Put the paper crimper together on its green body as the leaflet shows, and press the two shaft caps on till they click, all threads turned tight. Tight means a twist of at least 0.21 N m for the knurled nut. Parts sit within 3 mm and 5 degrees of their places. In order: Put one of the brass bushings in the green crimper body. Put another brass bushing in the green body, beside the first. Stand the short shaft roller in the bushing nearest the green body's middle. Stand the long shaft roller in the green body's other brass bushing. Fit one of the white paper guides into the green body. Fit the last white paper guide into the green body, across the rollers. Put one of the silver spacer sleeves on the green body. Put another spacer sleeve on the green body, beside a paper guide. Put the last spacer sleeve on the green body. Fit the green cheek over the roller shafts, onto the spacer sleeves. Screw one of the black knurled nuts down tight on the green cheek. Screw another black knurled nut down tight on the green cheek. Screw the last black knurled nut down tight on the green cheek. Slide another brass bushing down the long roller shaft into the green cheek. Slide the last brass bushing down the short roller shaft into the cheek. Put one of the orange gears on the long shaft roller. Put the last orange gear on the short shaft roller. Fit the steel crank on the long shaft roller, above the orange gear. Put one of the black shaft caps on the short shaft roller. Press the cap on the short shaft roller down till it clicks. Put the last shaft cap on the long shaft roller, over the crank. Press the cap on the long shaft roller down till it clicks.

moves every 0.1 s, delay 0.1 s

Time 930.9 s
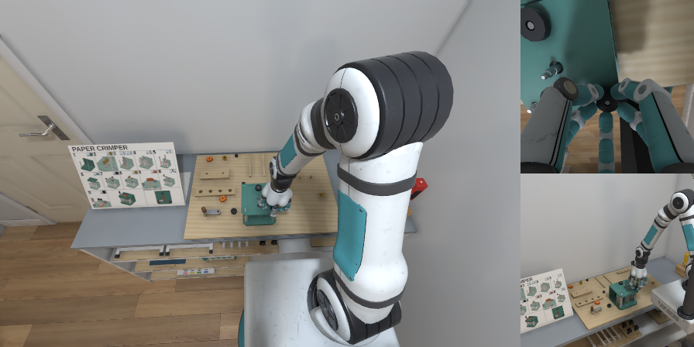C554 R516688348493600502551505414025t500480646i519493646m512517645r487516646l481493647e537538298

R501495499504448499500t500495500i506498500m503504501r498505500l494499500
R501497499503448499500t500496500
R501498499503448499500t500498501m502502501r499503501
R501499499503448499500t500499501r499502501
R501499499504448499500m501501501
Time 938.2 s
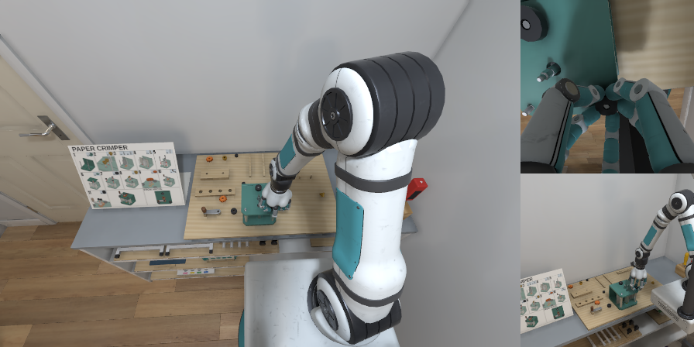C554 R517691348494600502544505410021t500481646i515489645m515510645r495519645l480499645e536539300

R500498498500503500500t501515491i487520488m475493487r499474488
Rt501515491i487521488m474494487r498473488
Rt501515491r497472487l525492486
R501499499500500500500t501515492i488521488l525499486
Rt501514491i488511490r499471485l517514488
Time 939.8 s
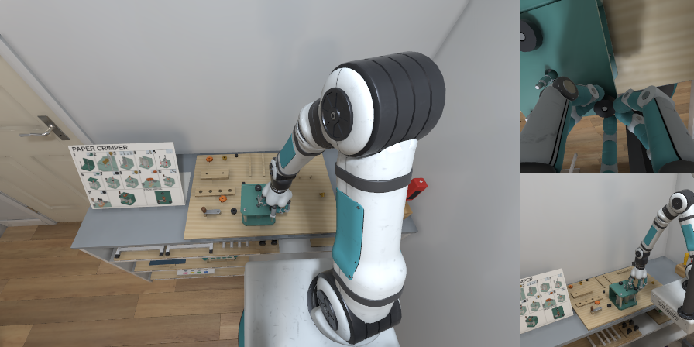C554 R517690348494600502540504408028t500479645i515506640m507519645r488522647l486482643e536539300

Ri513488506m508504501r496500500l492507503
Ri506491504m506501501r499499500l493507502
R501499498m502500501l495505501
R501497497l497503501
R501493498500501500500m500499501
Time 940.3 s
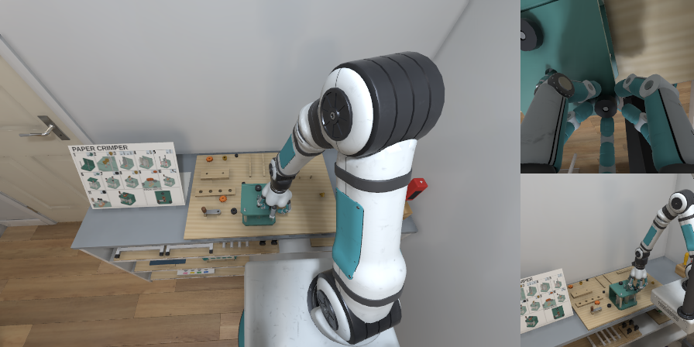C554 R516690348494600502540504408037t500474646i526492646m515522646r484522646l476491646e536539300

R501490499
R501489499
R501489499
R501492499
Rt500499501
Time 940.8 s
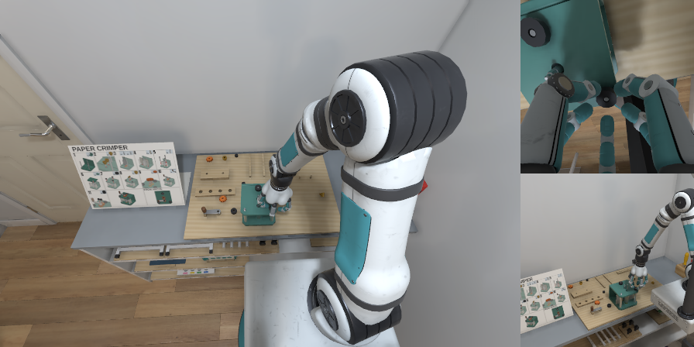C554 R516686348494600502539504408037t500474646i525492646m515521647r484522646l475492647e537537296

hold
hold
R501492499t500497500i503499501m502503500r498503501l497499500
R499483500500498501500t500493500i506498501m504506500r496505501l493498500
R490477502501490502500t500490500i509497500m506508500r494508500l491497500
R479476505502480503500t500489500i511496500m507509500r494509500l489497500
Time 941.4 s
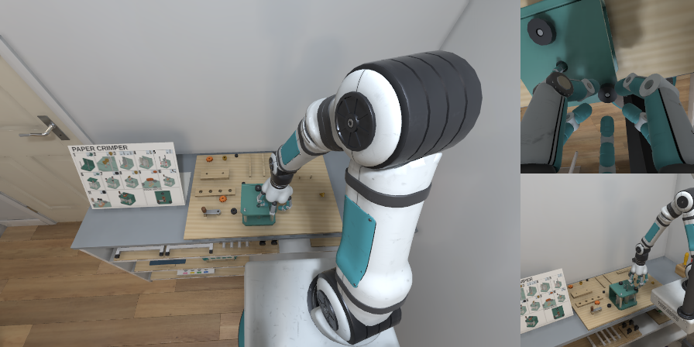C554 R516682348493600502540504409043t500470647i528491647m517523647r483524647l472491647e538535292

R467481508503469504500t500489500i512496500m507510500r493509500l489497500
R458488510503462505500t500489500i512496500m507510500r493510500l489496500
R454493512505458506500t500489500i511496500m507510500r493510500l489496500
R453496513506457506500t500489500i511496500m507509500r493510500l489496500
R453498512507457507500t500489500i511496500m507509500r493509500l489496500
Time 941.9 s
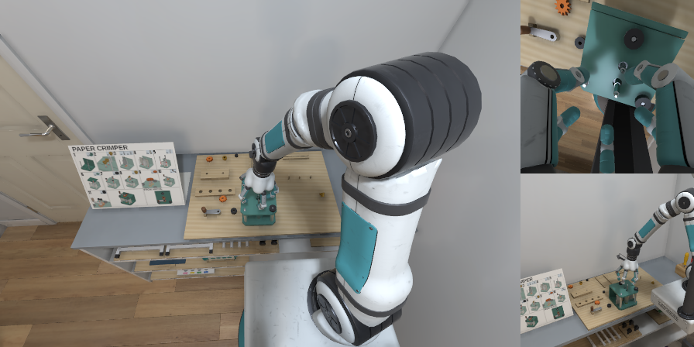C554 R497674353485599501583513446077t500453647i544486647m527538647r473537647l456486647e535535291

R453500512508457507500t500489500i511496500m507509500r493509500l488496500
R453502512509457507500t500489500i511496500m507510500r493509500l488496500
R453505512510458507500t500489500i511497500m507510500r493510500l489497500
R454511511511460508500t500489500i511497500m507510500r493510500l489497500
R458518510511463507500t500489500i511497500m507509500r493510500l489497500
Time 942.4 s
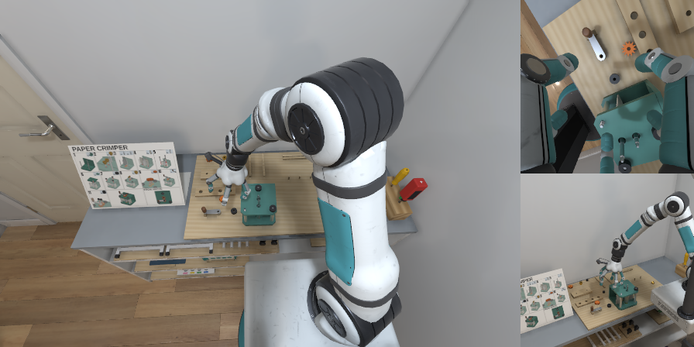C554 R471674360474597499594525525112t500435647i560480647m538552647r462551647l439480647e525541299

R473530507508475505500t500489499i511496499m507509499r493509499l489496499
R489542503504489503500t500488499i511496499m507509499r493509499l489496499
R499545500t500490500i511496500m507509500r493509500l489496500
R501541500t500490500i511497500m506510500r493509500l489497500
R501531499t500493500i508498500m504507500r496506500l492498500
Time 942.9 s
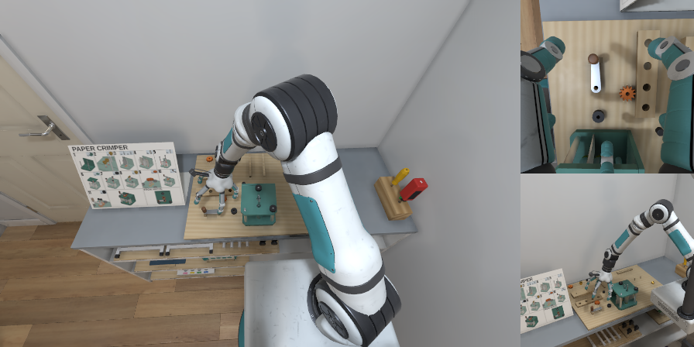C554 R458694363468595499575526561153t500415647i580474647m550568647r450568647l420474647e513555313

R502521499i504499500r498503500
R502510499
hold
hold
hold
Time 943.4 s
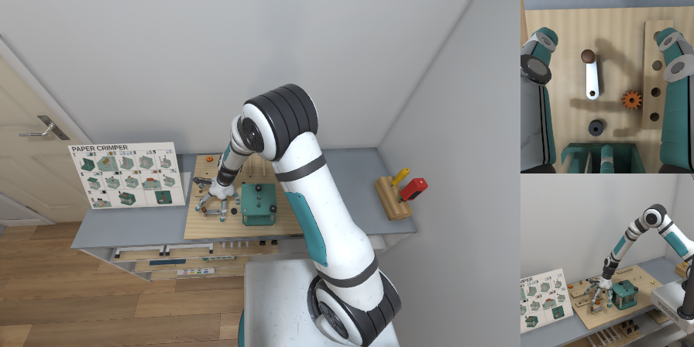C554 R458702363467595499575526560158t500410647i586472647m553573646r447573647l414472646e511558316

R501507498
R501515498
R501518498
R500515499
R501510498
